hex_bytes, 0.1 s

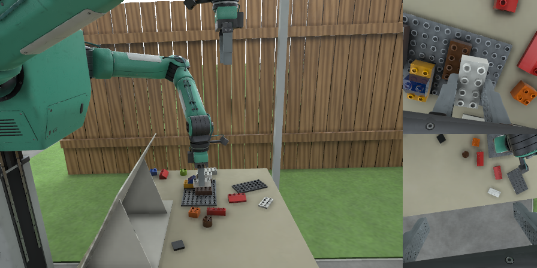R 64 18 738, 0 100 0, 0 0 100, 110. L -16 448 891, 0 100 0, 7 0 -100, 31. Base. Camera 521, -1 29 96, 100 4 0

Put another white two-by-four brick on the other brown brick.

80080080080080080000080F7AE8387F97F184AFFE800800800
